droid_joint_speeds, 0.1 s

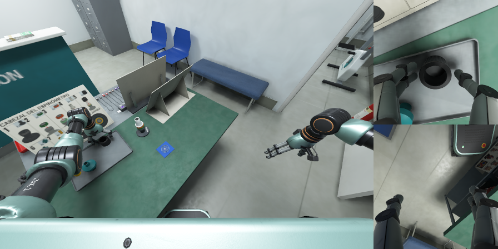R joints -17 87 116 80 -76 -63, 382 -447 203, 0 0 -100, 0 100 0, 126, tips 0 -75 146, 12 74 147, -12 74 147. L joints 43 29 32 21 -79 92, 557 532 38, 0 0 -100, 44 -90 0, 73, tips 0 46 145, 12 -45 146, -12 -44 147. Torso joints 774. Base. Head 0 52. Camera 129 0 748, 61 0 -79, 0 -100 0

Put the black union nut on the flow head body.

[0.00, 0.00, 0.00, 0.00, 0.00, 0.00, 0.00, 0.000, 0.000, 0.000, 0.000, 0.000, 0.000, 0.000, 0.000, 0.000, 0.00, 0.00, 0.00, 0.00, 0.00, 0.00, 0.56, 0.000, -0.061, 0.000, 0.000, 0.062, 0.000, 0.000, 0.062, 0.000, 0.000, 0.000, 0.000, 0.00, 0.00, 0.00]
